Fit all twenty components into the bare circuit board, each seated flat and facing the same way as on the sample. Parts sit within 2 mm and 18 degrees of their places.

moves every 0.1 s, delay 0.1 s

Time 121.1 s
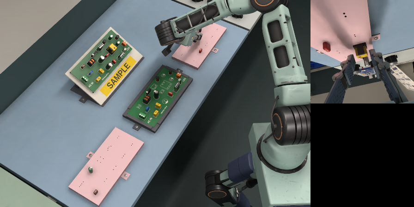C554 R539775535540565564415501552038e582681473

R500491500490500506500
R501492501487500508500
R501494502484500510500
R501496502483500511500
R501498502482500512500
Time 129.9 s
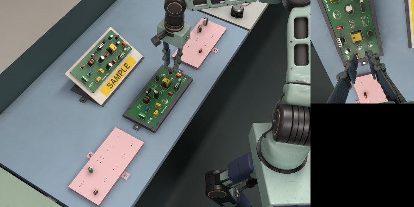C554 R518766492500600499415501552025e602678472

R526501553
R527500554
R527500554
R527500554
R526500554
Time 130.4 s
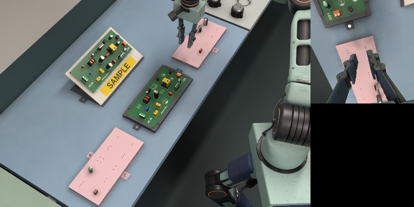C554 R533766521500600499415501552025e607686476

R525501551
R523505547
R519509538
R513513526
R505516514
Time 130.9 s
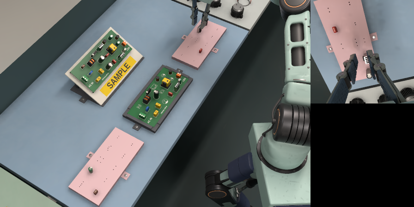C554 R545768545500600498415501552025e603696481

R501518505
R500518501
R500516500
R499513500
R499507500
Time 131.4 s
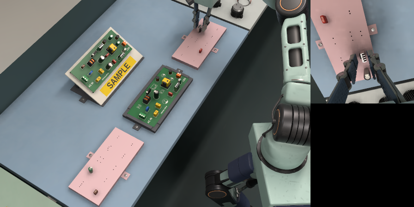C554 R546778548500600499415501552025e603700482

R500503500
R500501500
hold
hold
R500500500500500500482
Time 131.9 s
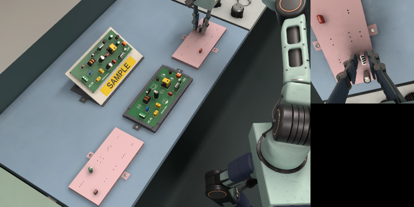C554 R546779548500600499415501552025e603700482

hold
hold
hold
hold
hold
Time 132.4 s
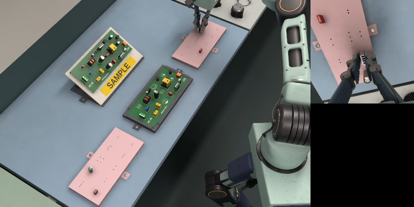C554 R546779548500600499415501552013e603700482

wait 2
R500495500
R500490499
R499483498
R498477496
R493475489
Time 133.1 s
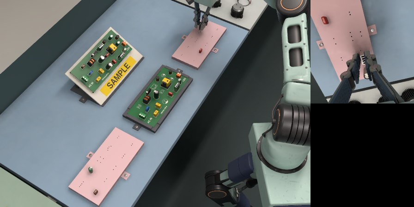C554 R546772547500600500415500552013e603697481

R486476479
R479480467
R473485457
R469492451
R466498448
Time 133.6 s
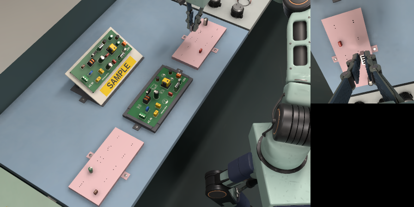C554 R534763528501600500415500552013e604686477

R466500447
R466500447
R467500447
R466500447
R467500449
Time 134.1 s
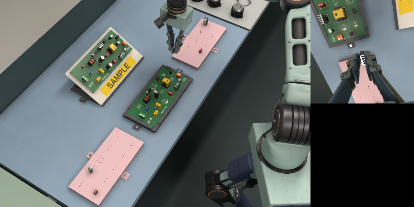C554 R515763499501600500415500552013e597679473

R467501448
R470503453
R475506460
R484510475
R492513488
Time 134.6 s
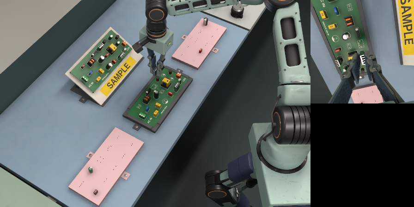C554 R501765476501600500415501552013e585676471

R497514496
R499514499
R500513500
R500510500
R500506500
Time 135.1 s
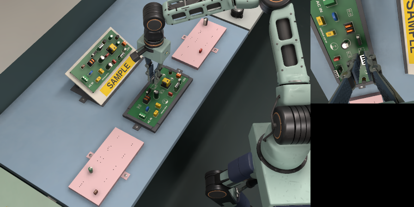C554 R500772475501600500415501552013e584679472

R501503500
hold
hold
hold
R499504500
R500509500
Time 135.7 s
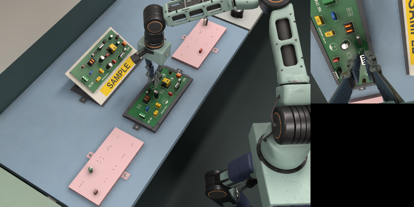C554 R500773475501600500415501552013e584680473

R500510501
R500508501
R500507500
R500506500
R500503500
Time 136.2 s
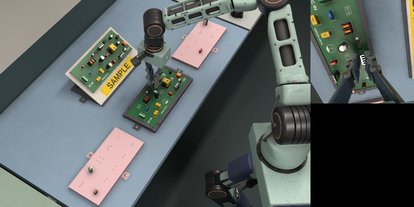C554 R500778475501600500415501552013e583681474

hold
hold
R500501500500500499510
R500501500500500499505
hold
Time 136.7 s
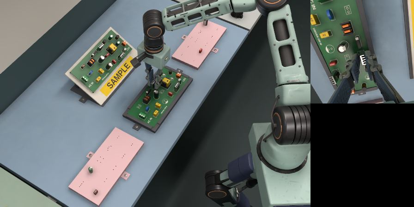C554 R500779475501600500415501552023e582682474

hold
hold
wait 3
R500495499
R500490499
R500484500
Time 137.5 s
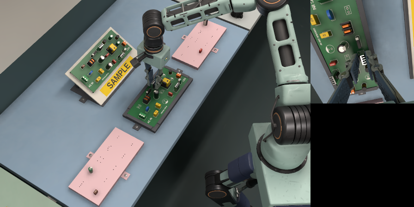C554 R500777475501600500415501552018e583681473

R501479503500501500512
R505478509500504500500
R511481516500508500500
R518487528500515500500
R525493539500521500500
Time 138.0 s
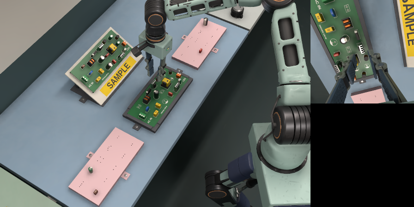C554 R503767480501600500420501560030e588676471

R530498548500525500500
R533500552500528500500
R535500554500530500500
R534500553500529500500
R534500554500529500500
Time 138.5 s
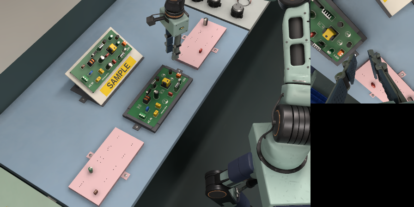C554 R521766507501600499460501592030e598677472

R534500554501529499500
R534500553501528499500
R533500553501528500500
R533501553501529500500
R534501553501529499500
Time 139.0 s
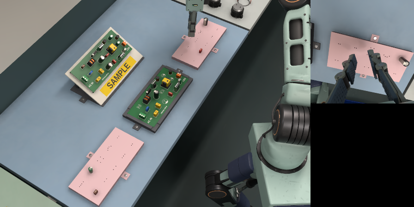C554 R540766537500600498514502599030e599685477

R529504547501525499500
R525508540501521500500
R516512525502514500500
R508515514502508499500
R502516506
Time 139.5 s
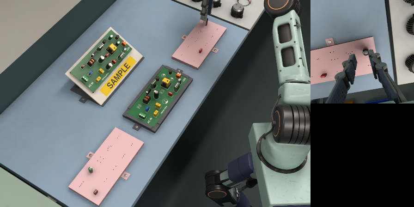C554 R553770557500600498551501586030e594696481

R500516502
R500514500
R499511500
R499507500
R500503500
